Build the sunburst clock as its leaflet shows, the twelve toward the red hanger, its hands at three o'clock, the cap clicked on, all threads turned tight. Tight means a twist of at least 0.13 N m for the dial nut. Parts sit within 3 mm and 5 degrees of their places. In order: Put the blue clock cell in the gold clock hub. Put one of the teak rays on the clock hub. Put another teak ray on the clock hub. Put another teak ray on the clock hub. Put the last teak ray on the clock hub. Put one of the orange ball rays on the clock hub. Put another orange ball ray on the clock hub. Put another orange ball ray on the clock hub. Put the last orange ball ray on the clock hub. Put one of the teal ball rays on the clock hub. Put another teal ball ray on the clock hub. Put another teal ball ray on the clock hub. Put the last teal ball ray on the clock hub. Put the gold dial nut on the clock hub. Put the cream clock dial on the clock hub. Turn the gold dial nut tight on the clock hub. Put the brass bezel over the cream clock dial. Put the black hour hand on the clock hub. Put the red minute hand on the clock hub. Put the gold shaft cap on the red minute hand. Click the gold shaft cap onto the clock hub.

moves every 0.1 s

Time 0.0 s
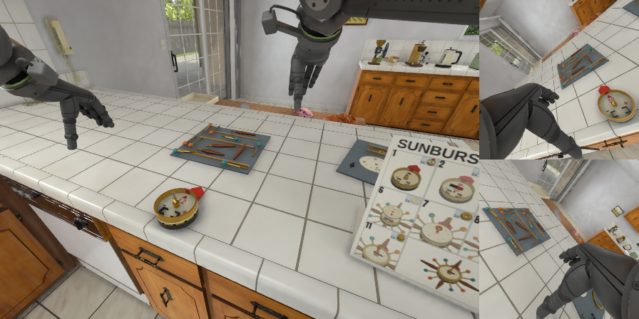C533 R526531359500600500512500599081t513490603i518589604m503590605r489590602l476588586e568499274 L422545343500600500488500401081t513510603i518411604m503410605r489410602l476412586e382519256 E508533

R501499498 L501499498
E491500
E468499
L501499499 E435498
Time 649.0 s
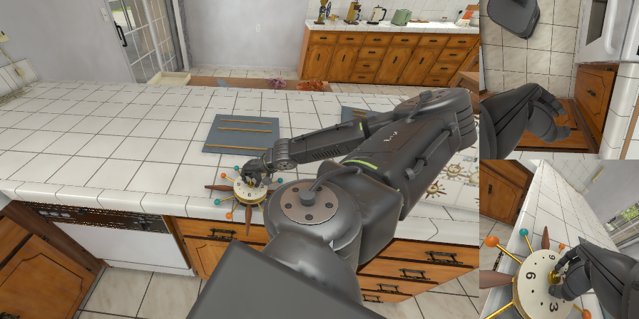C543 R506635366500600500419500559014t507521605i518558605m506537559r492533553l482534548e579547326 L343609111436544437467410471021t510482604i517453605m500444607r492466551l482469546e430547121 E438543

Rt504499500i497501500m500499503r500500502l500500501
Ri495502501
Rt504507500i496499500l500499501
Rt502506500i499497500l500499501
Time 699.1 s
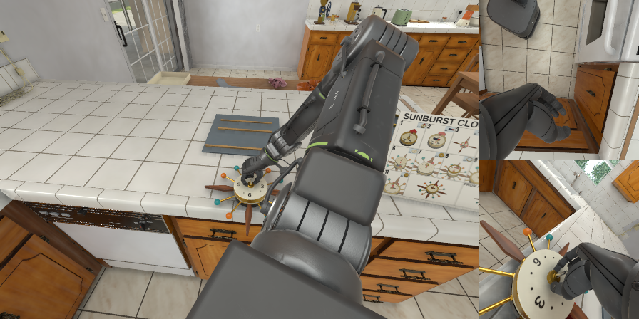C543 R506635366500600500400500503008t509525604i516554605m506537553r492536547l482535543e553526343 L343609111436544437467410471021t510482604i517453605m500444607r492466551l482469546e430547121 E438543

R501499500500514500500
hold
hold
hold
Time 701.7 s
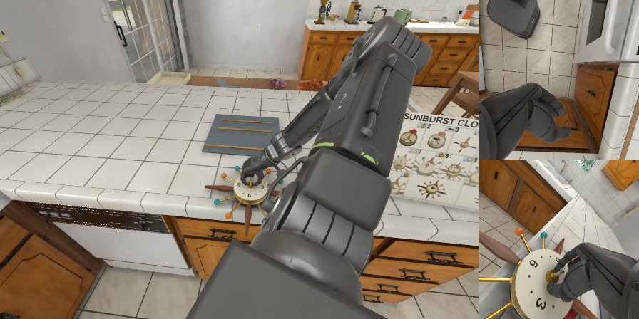C543 R506635366500600500401500515013t514522603i516556605m506537553r492536547l482535543e556526341 L343609111436544437467410471021t510482604i517453605m500444607r492466551l482469546e430547121 E438543

R501499499
hold
hold
R500499500500482501500
R500499500500464501500
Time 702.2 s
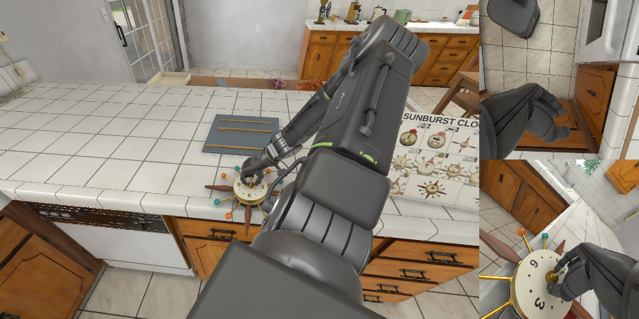C543 R506635366499600501400499506012t514522603i516556605m506537553r492536547l482535543e555526342 L343609111436544437467410471021t510482604i517453605m500444607r492466551l482469546e430547121 E438543

R501499499499450500500
R501500499499445499500
R502501499499443499500
R503501499499446499500t499498501i499501500m500499503r500499502l500499502
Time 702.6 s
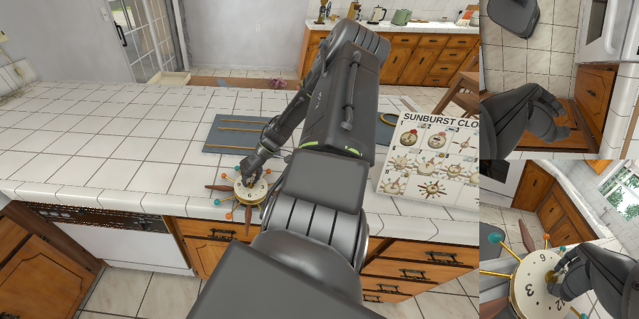C543 R506635366499600500415499447012t514522603i516556605m506537553r492536547l482535543e544527347 L343609111436544437467410471021t510482604i517453605m500444607r492466551l482469546e430547121 E438543

R503500499500461499500
R503500499500478500500
Rr500500501
hold
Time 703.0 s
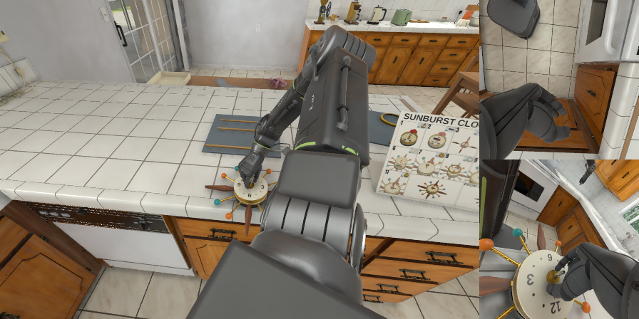C543 R507635366500600500432500427015t513520604i515558605m506536556r492535549l481534545e541530349 L343609111436544437467410471021t510482604i517453605m500444607r492466551l482469546e430547121 E438543

hold
Ri500499500
Rt499505500i498502500m500500507r500499506l501498505
R501501499
R501501498r500499505
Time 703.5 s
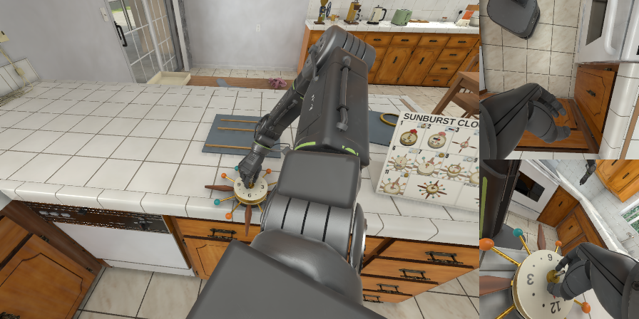C543 R506635366500600500432500427012t513523604i513559605m506536561r492534554l482533548e541530349 L343609111436544437467410471021t510482604i517453605m500444607r492466551l482469546e430547121 E438543

R501501498500500499500
Rt501505499i501494499m500501500
Rt502513496i502487497m500500498r500500498l500501499
Rt503520493i503480494m500500497l501500498
